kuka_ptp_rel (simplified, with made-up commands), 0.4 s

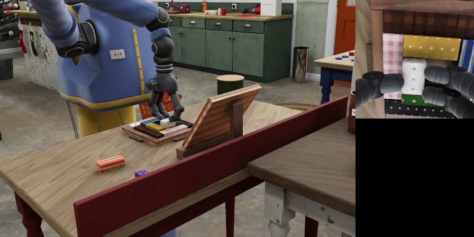R joints 127 29 -125 123 -60 18 -6, 634 -115 55, 1 1 -100, -100 -9 -1, 23, tips 0 -25 160, 15 21 160, -15 21 160. Torso joints 566. Base. Camera 1802 -879 524, -78 54 -32, 58 81 -4

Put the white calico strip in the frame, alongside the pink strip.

PTP_REL {A1 -0.82, A2 -0.02, A3 -0.30, A4 -0.24, A5 0.22, A6 -0.85, A7 -0.28}
GRIP(8.6)
